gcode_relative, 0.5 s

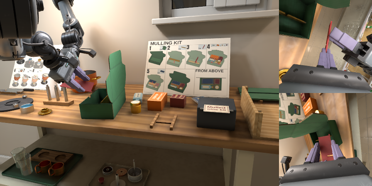R 155 22 155, 54 40 -74, -48 -57 -66, 39. L 112 69 163, -14 -71 -69, -22 -65 72, 3. Base. Camera 137 -738 336, 28 91 -30, 95 -31 -6

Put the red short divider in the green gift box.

T1 G91 G1 X-0.9 Y-0.7 Z1.4 A0.0 B0.0 C0.0 S56.0
T2 G91 G1 X0.0 Y0.0 Z0.0 A0.0 B0.0 C0.0 S3.9
